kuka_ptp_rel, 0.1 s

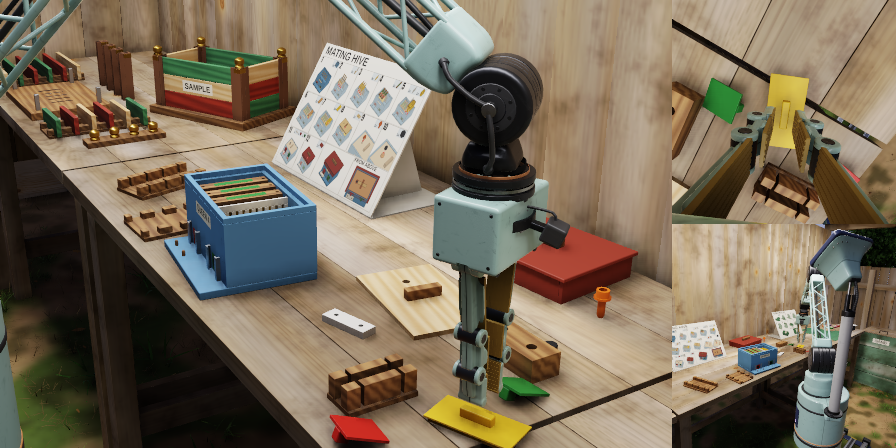R joints 85 42 88 0 51 18, 112 -854 70, 1 0 -100, -97 23 -1, 26. Torso joints 46. Base. Camera -807 -1092 634, 84 39 -37, 42 -91 0

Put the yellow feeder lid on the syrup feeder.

PTP_REL {A1 0.01, A2 0.38, A3 0.43, A4 0.01, A5 -0.86, A6 -0.02}
